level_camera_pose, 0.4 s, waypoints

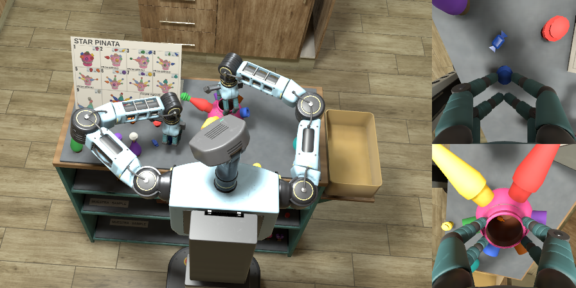R 102 1533 1120, 0 100 0, -27 0 96, 54, tips 18 -34 131, 19 36 131, -19 36 131, -19 -34 131. L -98 1646 1032, 1 100 -1, 24 0 97, 18, tips 19 18 130, 19 -16 130, -19 -8 127, -19 7 127. Base. Camera 2566, 3 85 52, 100 -4 0
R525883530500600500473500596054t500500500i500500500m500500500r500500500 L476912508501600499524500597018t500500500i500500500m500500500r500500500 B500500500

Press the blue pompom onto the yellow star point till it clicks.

R525881530500600500496500600039t500511499i502479496m502478496r502519497 L474897514524597494521501598016t499500500i500501500m500492503r500509503
